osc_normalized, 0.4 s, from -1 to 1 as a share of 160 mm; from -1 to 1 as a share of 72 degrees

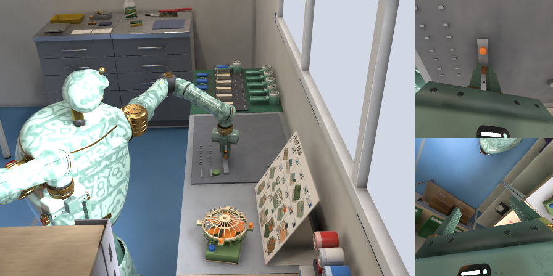R 379 -259 278, 0 0 -100, 0 100 0, 110. L 272 587 39, 0 1 -100, 91 40 0, 12. Base. Camera 1301 -754 1113, -56 66 -50, 78 63 -3

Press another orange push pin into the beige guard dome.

[0.000, 0.000, 0.000, 0.000, 0.000, 0.000, -1.00, 0.096, -0.115, 0.304, 0.000, -0.001, 0.004, 1.00, 0.000, 0.000, 0.000]
